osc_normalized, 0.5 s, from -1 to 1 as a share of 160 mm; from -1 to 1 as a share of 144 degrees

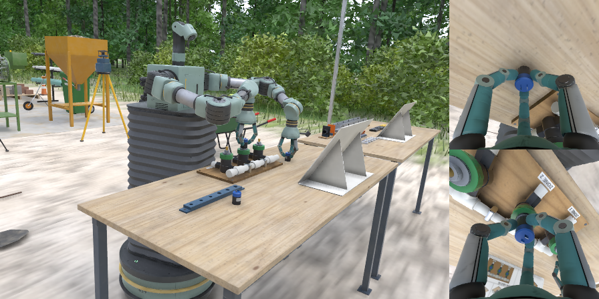R 413 -50 129, 0 0 -100, 9 100 0, 28, tips 0 -22 145, 23 -1 143, -11 19 144. L 569 214 35, 0 0 -100, 80 -60 0, 25, tips 0 20 146, 18 -10 146, -19 -11 146. Base. Camera 922 -1572 484, -36 90 -24, 92 38 6

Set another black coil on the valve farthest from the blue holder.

[0.000, 0.000, 0.005, 0.000, 0.000, 0.000, 0.40, 0.000, -0.048, 0.010, 0.017, 0.076, 0.016, -0.075, -0.010, 0.017, 0.000, 0.000, 0.000, 0.000, 0.000, 0.000, 0.86, 0.000, 0.000, 0.000, 0.000, 0.000, 0.000, 0.000, 0.000, 0.000, 0.000, 0.000, 0.000]
